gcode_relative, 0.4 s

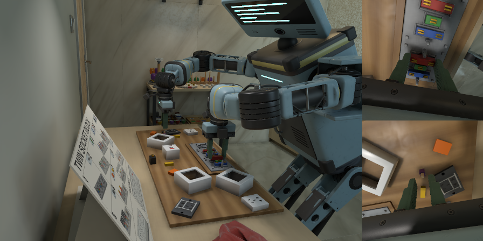R 542 -250 74, 0 0 -100, 10 -99 0, 23. L 381 63 52, 0 0 -100, -99 -10 0, 45. Base. Camera 685 1006 460, -17 -95 -28, -99 16 3

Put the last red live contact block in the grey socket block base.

T2 G91 G1 X-0.7 Y-0.8 Z-7.8 A0.1 B-0.5 C0.0 S38.3
